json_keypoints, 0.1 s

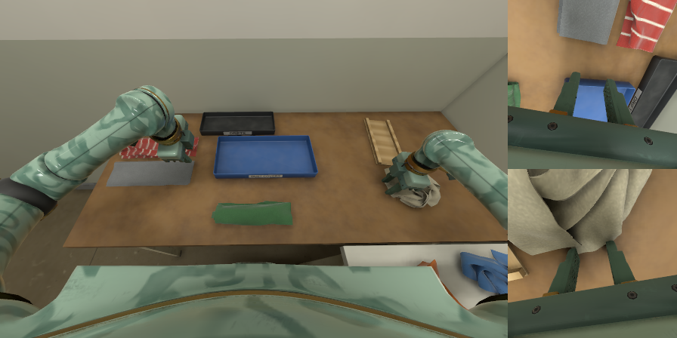R 404 -468 14, -2 0 -100, -99 16 2, 37. L 455 202 131, 26 0 -97, 97 1 26, 33. Base. Head 0 58. Camera 140 0 545, 53 0 -85, 0 -100 0
{"right": {"points": [406.0, -468.3, 133.9, 432.1, -473.2, 13.5, 376.0, -463.8, 14.4]}, "left": {"points": [424.1, 201.8, 247.4, 480.6, 202.5, 138.2, 429.5, 202.2, 124.6]}, "base": [0.0, 0.0, 0.000], "head": [0.002, 1.012]}

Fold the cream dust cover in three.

{"right": {"points": [405.6, -468.3, 132.5, 431.0, -473.1, 12.0, 376.3, -463.8, 12.9]}, "left": {"points": [424.3, 201.9, 247.3, 480.8, 202.6, 138.1, 429.7, 202.2, 124.5]}, "base": [0.0, -0.1, 0.000], "head": [0.003, 1.012]}
